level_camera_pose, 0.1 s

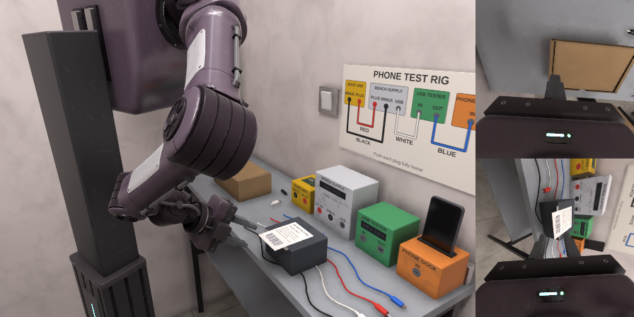R -1 429 646, 73 57 37, 51 -82 27, 36. L -59 398 1228, 0 100 0, 46 0 -89, 0. Base. Camera 546, -2 35 94, 100 5 0
R500607411573557537551418527036 L485599557500600500546500411000 B500500500

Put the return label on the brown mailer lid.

R502610413
